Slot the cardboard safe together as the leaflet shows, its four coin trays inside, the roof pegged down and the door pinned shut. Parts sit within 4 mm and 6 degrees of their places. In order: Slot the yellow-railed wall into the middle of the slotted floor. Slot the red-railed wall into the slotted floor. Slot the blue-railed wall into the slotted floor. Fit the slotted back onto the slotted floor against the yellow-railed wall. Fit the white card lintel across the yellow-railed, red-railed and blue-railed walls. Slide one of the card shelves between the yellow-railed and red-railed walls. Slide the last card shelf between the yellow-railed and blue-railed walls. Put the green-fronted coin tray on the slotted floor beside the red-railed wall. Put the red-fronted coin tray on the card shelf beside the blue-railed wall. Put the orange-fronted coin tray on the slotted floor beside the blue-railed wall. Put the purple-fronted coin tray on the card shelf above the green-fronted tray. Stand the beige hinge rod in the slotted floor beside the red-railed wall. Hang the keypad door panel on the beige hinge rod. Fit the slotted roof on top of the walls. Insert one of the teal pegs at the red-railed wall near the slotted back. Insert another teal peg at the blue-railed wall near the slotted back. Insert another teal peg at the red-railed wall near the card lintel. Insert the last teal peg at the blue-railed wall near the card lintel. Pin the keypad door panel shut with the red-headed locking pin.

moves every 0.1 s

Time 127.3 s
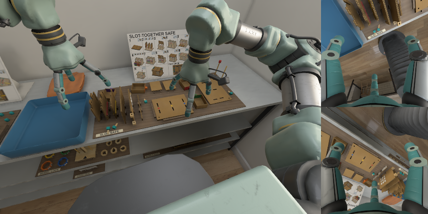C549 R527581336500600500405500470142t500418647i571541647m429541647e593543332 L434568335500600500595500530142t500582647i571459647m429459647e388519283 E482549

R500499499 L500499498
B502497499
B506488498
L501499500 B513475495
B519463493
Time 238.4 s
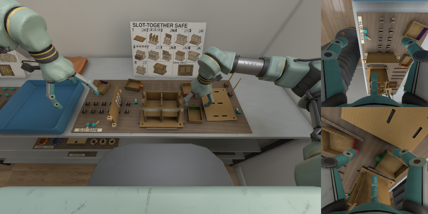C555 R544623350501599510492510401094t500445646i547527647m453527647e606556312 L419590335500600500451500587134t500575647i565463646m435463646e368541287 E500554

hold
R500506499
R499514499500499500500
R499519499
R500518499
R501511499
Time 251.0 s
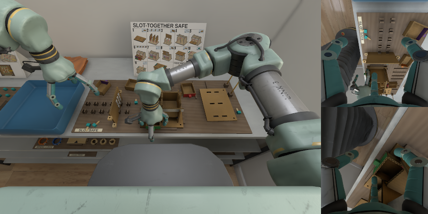C555 R491627314500599487503513599095t500450647i550529647m449529647e558548328 L420590335500600500451500587134t500575647i565463646m435463646e368541288 E500554

Ri494497500m506497500
Rm505497500
hold
Ri499499500
hold
R501499494
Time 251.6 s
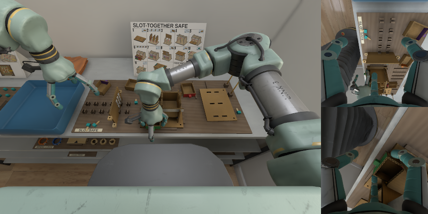C555 R491627314500599487503513599086t500449647i544526647m456525647e558548328 L420590335500600500451500587134t500575647i565463646m435463646e368541288 E500554

R501499484500501500500
R501500475501510500500
R501501471503525499500
R501502471505540497500
R501502474506550497500
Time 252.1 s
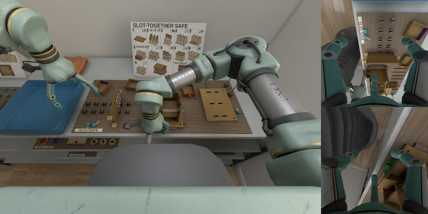C555 R491628305499599490526510596086t500449647i544525647m456525647e557551328 L420590335500600500451500587134t500575647i565463646m435463646e368541288 E500554

R501502476506553497500
R501502479506551497500e491524498
R501503482505544497500e489521498
R501502486504534498500
R501501491503523499500
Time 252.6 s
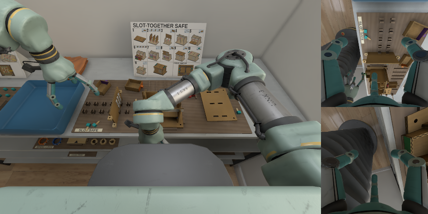C555 R491629297500600499582501557086t500449647i544525647m456525647e553559328 L420590335500600500451500587134t500575647i565463646m435463646e369541288 E500554

hold
R501499500t500491500i507504500m493504500
R501499505500501500500t500483500i514508500m486508500
R501499510t500481500i519511500m480511500
R501499512t500486500
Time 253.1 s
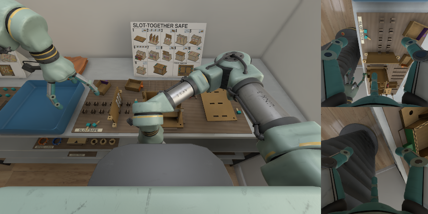C555 R491630298500600500588500548116t500434647i557533647m443533647e553560328 L420590335500600500451500587134t500575647i565463646m435463646e369541288 E500554

R501498513t500491499i508505499m492505499
R501498513
R502499513t500497500
R502499513t500499500
R501499510
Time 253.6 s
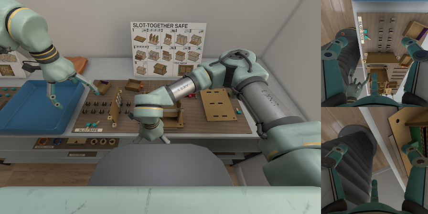C555 R492629304500600500588500548134t500424646i565537647m435538646e556559328 L420590335500600500451500587134t500575647i565463646m435463646e369541288 E500554

R501499505
hold
hold
hold
R501495490
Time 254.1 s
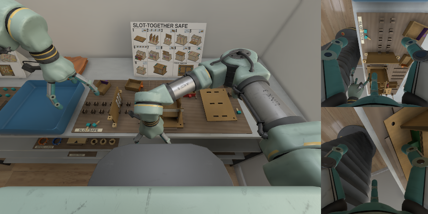C555 R492629305500600500588500548134t500425646i565538646m435538646e557558328 L420590335500600500451500587134t500575647i565463646m435463646e369541288 E500554

R501488483
R500472481
R500456486
R500443493
R502437497500501499500t500505500i496498500m504498500e501460500
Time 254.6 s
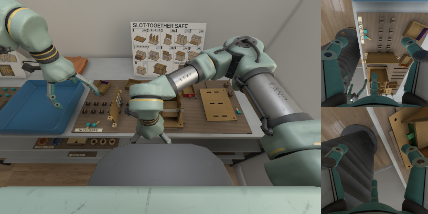C555 R491614300500600500588500548134t500425646i565537646m435538646e555550329 L420590335500600500451500587134t500575647i565463646m435463646e369541288 E500554

R504435502500505500500t500513500i489494500m511494500
R508438507500511500500i489494500m511494500
R516454518500526500500t500508500i490494500m510494500
R524472529499541500500t500504500i496497500m504497500
R531488537499551500500t500504500i496497500m504497500
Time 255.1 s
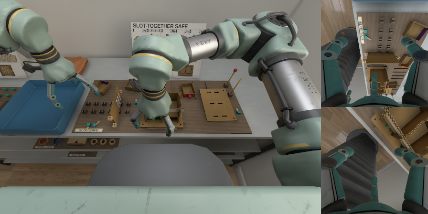C555 R497594307500600500599500516104t500439647i552530647m448530647e562537328 L420591335500600500451500587134t500575647i565463646m435463646e369541288 E500554

R533495540499555500500t500505500i496497500m504497500
R533498540500555500500t500497500m504498500
R532499540501555500500t500502501i491495500m509495500
R532499539501555500500t500503500i499500500m501500500e536513492
R533499539500555500500t500502500i499500500m501500500e531515492
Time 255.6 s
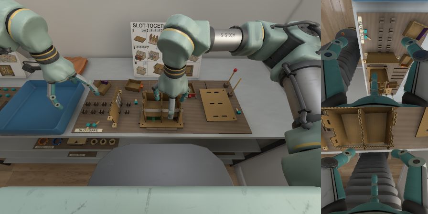C555 R511594324499600499579500438092t500443647i545526647m454526647e580540324 L419591335500600500451500587134t500575647i565463646m435463646e368541288 E500554

R533499539500555500500t500503500i503502500m497502500e530513491
R533499540500555500500e524511492
R533500540501555500500t500502500e521508492
R532498540501556500500e518507493
R532500539501556500500e515509494
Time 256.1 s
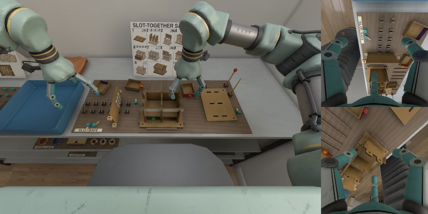C555 R524594342499600500507500400094t500445647i547527647m452528647e591545320 L419590335500600500451500587134t500575647i565463646m435463646e368541287 E500554

R532499539501555500500
R533499539501555500500
R533501539501555500500
R531509537500553500500
R528520534500548500500
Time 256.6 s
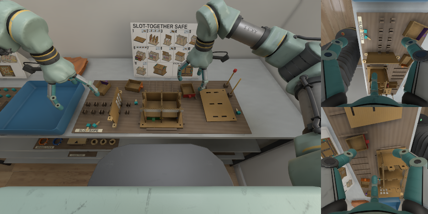C555 R538596359499600501432500426094t500445647i548527647m452528647e595549318 L419591335500600500451500587134t500575647i565463646m435463646e368542287 E500554

R520538523500533500500
R511551512501517500500
R504557503
R501555499501501500500
R501544498
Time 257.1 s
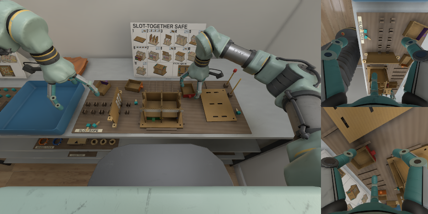C555 R542618364500600501418500443094t500445647i548527647m452528647e596563317 L419591335500600500451500587134t500575647i565463646m435463646e368542287 E500554

R500532498
R501517499
R500507499
hold
hold
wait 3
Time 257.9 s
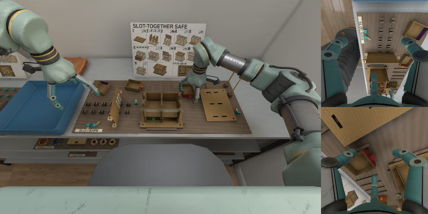C555 R542624364500600502418501443094t500445647i548527647m452528647e595569316 L419591335500600500451500587134t500575647i565463646m435463646e368542287 E500554

R501507498 Le502505503
R501515498
R501520497
R501517499
R500512499
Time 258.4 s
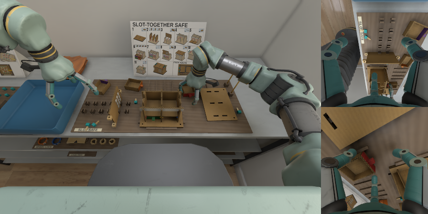C555 R542628363500600502418501443094t500445647i548527647m452528647e595571315 L419589335500600500451500587134t500575647i565463646m435463646e368541287 E500554

hold
hold
Rt500504500i496498500m504498500
Ri496497500m504497500
Rt500504500i496497500m504497500
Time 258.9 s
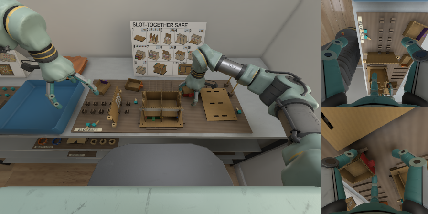C555 R542630363500600502418501443088t500448647i545526647m455526647e595572315 L419590335500600500451500587134t500575647i565463646m435463646e368541288 E500554

Rt500504500i496497500m504497500
Rt500504500i495498500m505498500
Rt500504500i495498500m505498500
Rt500505500i496498500m504498500
Rt500500499i496497500m500499500
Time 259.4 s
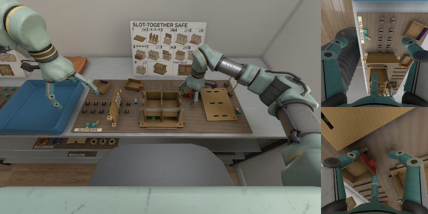C555 R542630363500600502418501443077t500453647i539523647m460524647e595572315 L419590335500600500451500587134t500575647i565463646m435463646e368541287 E500554

Rt500499500i496497500m499500500
Ri496498500
Ri496498500
Ri496498500
Ri496497500
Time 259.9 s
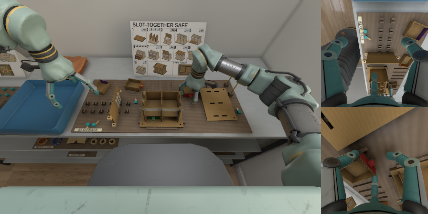C555 R542630363500600502418501443074t500452647i534519647m459524647e595572315 L419590335500600500451500587134t500575647i565463646m435463646e368541287 E500554

Ri496497500
Ri496498500
Ri495498500
Ri495498500
Ri496498500
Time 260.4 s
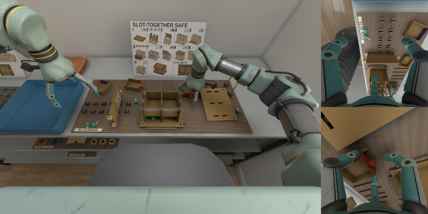C555 R542630363500600502418501443069t500452647i527516647m459524647e595572315 L419590335500600500451500587134t500575647i565463646m435463646e368541287 E500554

Ri496497500
Ri496497500
Ri496497500
Ri496498500
Ri495498500
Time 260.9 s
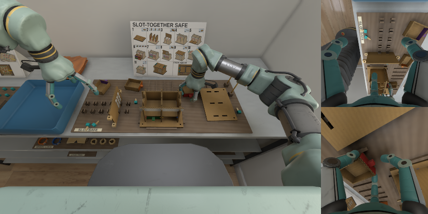C555 R542630363500600502418501443064t500452647i521512647m459524647e595572315 L419590335500600500451500587134t500575647i565463646m435463646e368541287 E500554

Ri495498500
Ri496497500
Ri496497500
Ri496497500
Ri495497500
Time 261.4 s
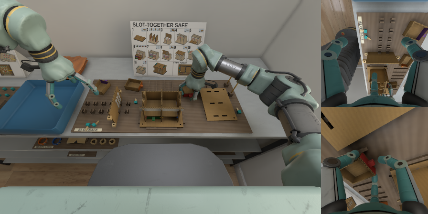C555 R542630363500600502418501443060t500452647i515508647m459524647e595572315 L419590335500600500451500587134t500575647i565463646m435463646e368541287 E500554

Ri495497500
Ri495497500
Ri495497500
Ri495497500
Ri495497500
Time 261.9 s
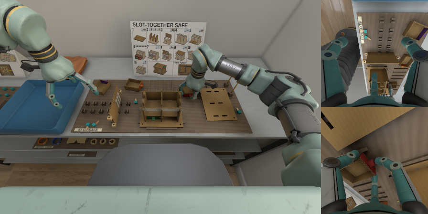C555 R542630363500600502418501443054t500452647i508504647m459524647e595572315 L419590335500600500451500587134t500575647i565463646m435463646e368541287 E500554

Rt500502500i497499499m502498500
Rt500506499i494497496m507495499
Rt500510498i491495493m512493498
Rt500510498i491495493m512493498
Ri492495495
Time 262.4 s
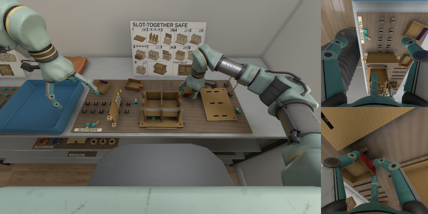C555 R542630363500600502418501443048t500455646i504502645m461523646e595572315 L419590335500600500451500587134t500575647i565463646m435463646e368541287 E500554

hold
Rt500508499
Rm511492498
hold
R501498498
R501493498
R501487499
R501483499
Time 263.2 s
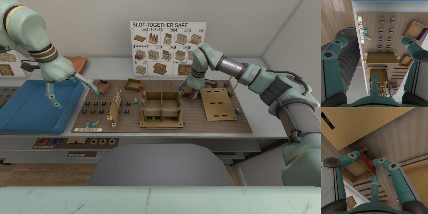C555 R542629363500600502418501443048t500454646i504502645m461523646e595571315 L419590335500600500451500587134t500575647i565463646m435463646e368541287 E500554

R501484499
R501489499
R501494499
Ri493496496
hold
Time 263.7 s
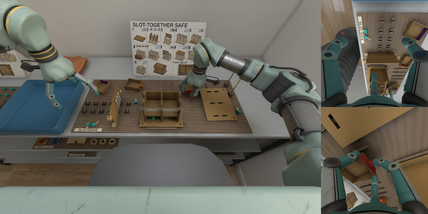C555 R542625363500600502418501443048t500454646i504502645m461523646e595569316 L419590335500600500451500587134t500575647i565463646m435463646e368541287 E500554

hold
R500489499
R500478499
R500461499
R501450498
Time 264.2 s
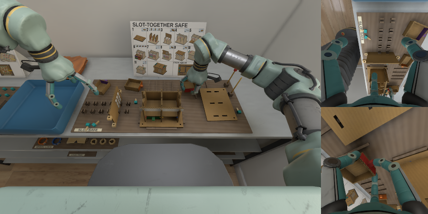C555 R542619363500600502418501443048t500454646i504502645m461523646e596565316 L419590335500600500451500587134t500575647i565463646m435463646e368541287 E500554

R500441498
R499437495
R495438487
R490442476500501500500
R484456462500502500500
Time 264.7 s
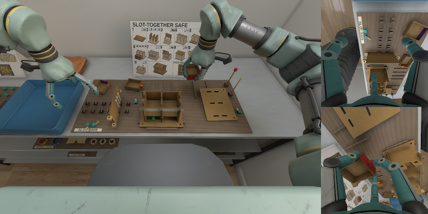C555 R540594360500600502418501443048t500454646i504502645m461523646e596548318 L419590335500600500451500587134t500575647i565463646m435463646e368541287 E500554

R479470452501503500500
R476485444501503500500e496502502
R475493441500503500500e491510505
R474498439500503500500e486513507
R474498440500503500500e483506508
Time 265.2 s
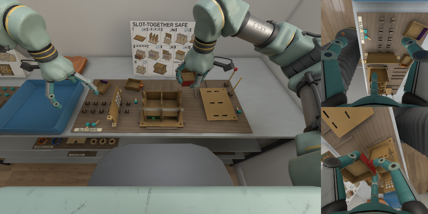C555 R529586338500600504415502447048t500454646i504502645m461523646e594547319 L419589335500600500451500587134t500575647i565463646m435463646e368541288 E500554

R473499439500503500500e479504510
R474499439500504500500i494497496e472503512
R473500439500504501500e466502513
R474503440500503501500e461506513
R475511443500503500500e456511513
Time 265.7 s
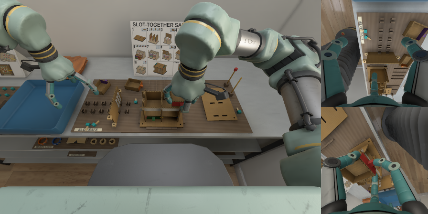C555 R517586312500600505413503452048t500455646i504502645m461523646e582548324 L419589335500600500451500587134t500575647i565463646m435463646e368541288 E500554

R478523448500503500500e455518510
R484538461e467527505
R490550475
R497556487
R500554495
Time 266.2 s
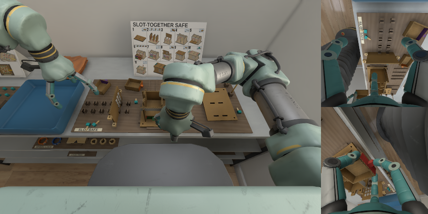C555 R510603297501600505411503454048t500455646i504502645m461523646e569560327 L420590335500600500451500587134t500575647i565463646m435463646e369541288 E500554

R502543500
R501531503
R501517503
hold
Ri495497497
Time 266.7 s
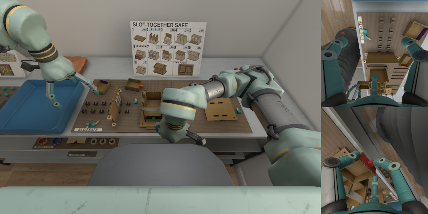C555 R510616298501600505411503454048t500455646i504502645m461523646e572569324 L419589335500600500451500587134t500575647i565463646m435463646e368541288 E500554

hold
hold
R501498503500501500500
R501498508
R501498512
R501499515501500500500
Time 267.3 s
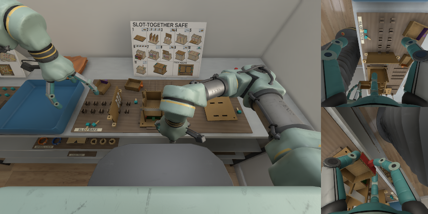C555 R510616300501600505411503455048t500455646i504502645m462523646e573569324 L419589335500600500451500587134t500575647i565463646m435463646e368541288 E500554

R501499520
R501499525
R501499529
R501499529
R502500525
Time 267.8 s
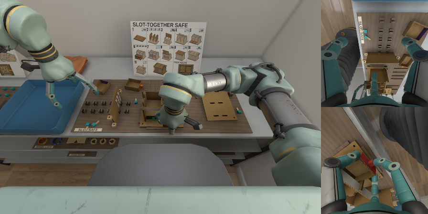C555 R511616311501600505411503454048t500455646i504502645m462523646e578566324 L419589335500600500451500587134t500575647i565463646m435463646e368541288 E500554

R502501519
hold
R501500504
hold
hold
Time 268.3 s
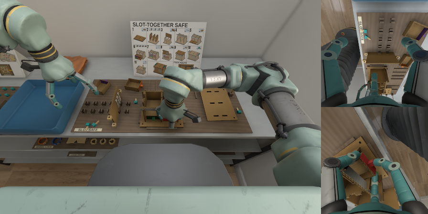C555 R511617316501600505411503454048t500455646i504502645m462523646e579566323 L419589335500600500451500587134t500575647i565463646m435463646e368541288 E500554

hold
Rt500504500i497499499m505496499
Rt500499500i499500500m500500501
Rt500499500i501501500m499501500
Rt500498500i502501500m498501500
Rt500497500i504502500m497501500
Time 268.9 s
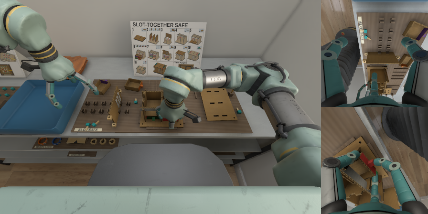C555 R511617316501600505411503454052t500452646i506503646m460525647e579566323 L419589335500600500451500587134t500575647i565463646m435463646e368541288 E500554

Rt500492500i511506500m493503500
Rt500489500i523513501m490505500
Rt500493500i528516501m494503500
Rt500499500i528516501m499500500
Rt500504500m503498500
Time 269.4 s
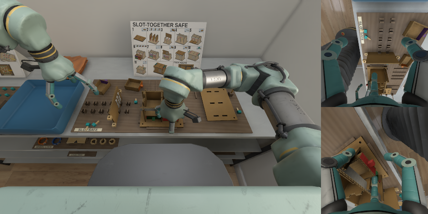C555 R511617316501600505411503455086t500442647i534519647m452528647e579566323 L419589335500600500451500587134t500575647i565463646m435463646e368541288 E500554

R501499493t500506500m505497500
R501499484500499500500t500506500
R500499475499490500500
R500500472499474499500
R501500473498458499500
